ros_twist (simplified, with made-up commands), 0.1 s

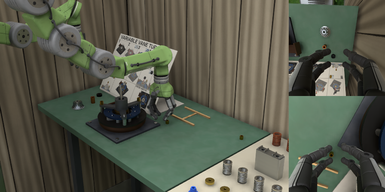R 596 -158 44, 0 0 -100, -49 87 0, 21, tips 18 -19 147, 18 19 147, -18 18 147, -18 -19 147. L 480 297 186, 0 0 -100, -2 100 0, 29, tips 19 23 147, 18 -22 147, -18 -23 146, -18 23 147. Base. Camera -370 -1286 773, 56 72 -40, 78 -62 -3

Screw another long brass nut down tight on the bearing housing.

right_twist: {linear: {x: -0.010, y: -0.002, z: 0.006}, angular: {x: 0.00, y: 0.00, z: 0.00}}
right_gripper: {position: 0.021}
right_thumb: {thumb_x: 0.000, thumb_y: 0.000, thumb_z: 0.000}
right_index: {index_x: 0.000, index_y: 0.000, index_z: 0.000}
right_middle: {middle_x: 0.000, middle_y: 0.000, middle_z: 0.000}
right_ring: {ring_x: 0.000, ring_y: 0.000, ring_z: 0.000}
left_twist: {linear: {x: -0.010, y: -0.002, z: 0.005}, angular: {x: 0.00, y: -0.02, z: 0.00}}
left_gripper: {position: 0.029}
left_thumb: {thumb_x: 0.000, thumb_y: 0.000, thumb_z: 0.000}
left_index: {index_x: 0.000, index_y: 0.000, index_z: 0.000}
left_middle: {middle_x: 0.000, middle_y: 0.000, middle_z: 0.000}
left_ring: {ring_x: 0.000, ring_y: 0.000, ring_z: 0.000}
cmd_vel: {linear: {x: 0.093, y: 0.004}, angular: {z: 0.00}}
